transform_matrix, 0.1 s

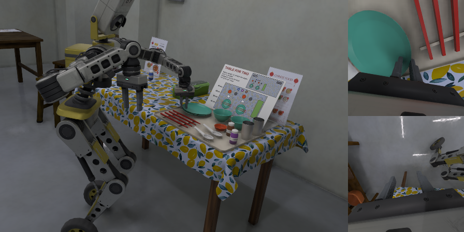R 270 -400 247, 8 -5 -100, -84 53 -9, 56. L 454 215 39, 7 1 -100, -98 -18 -7, 18. Base. Camera 467 -1417 646, -4 92 -38, 99 8 9
right matrix: -0.529 -0.845 0.082 0.270 -0.849 0.527 -0.048 -0.400 -0.002 -0.095 -0.995 0.247; gripper: 0.056
left matrix: 0.177 -0.981 0.073 0.454 -0.984 -0.177 0.007 0.215 0.007 -0.073 -0.997 0.039; gripper: 0.018
base: 0.000 0.000 0.000

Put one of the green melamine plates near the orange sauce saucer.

right matrix: -0.529 -0.845 0.083 0.270 -0.849 0.527 -0.047 -0.400 -0.004 -0.095 -0.995 0.247
left matrix: 0.173 -0.984 0.049 0.445 -0.985 -0.173 0.006 0.213 0.003 -0.050 -0.999 0.046; gripper: 0.000
